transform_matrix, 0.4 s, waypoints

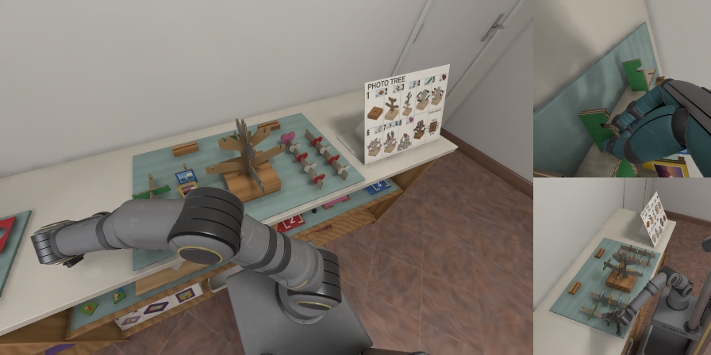R 388 355 49, 1 -42 -91, 100 1 1, 2, tips 13 31 105, 18 45 106, 4 46 106. Base. Head -23 51. Camera 9 130 576, 58 -25 -78, -39 -92 0
matrix: -0.003 1.000 0.007 0.388 0.907 0.006 -0.420 0.355 -0.420 0.005 -0.907 0.049; gripper: 0.002; thumb: 0.013 0.031 0.105; index: 0.018 0.045 0.106; middle: 0.004 0.046 0.106
base: 0.000 0.000 0.000
head: -0.405 0.888

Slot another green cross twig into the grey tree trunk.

matrix: -0.003 1.000 0.007 0.387 0.907 0.006 -0.420 0.355 -0.420 0.005 -0.907 0.081; gripper: 0.000; thumb: 0.013 0.039 0.102; index: 0.018 0.038 0.104; middle: 0.003 0.044 0.105
head: -0.403 0.887
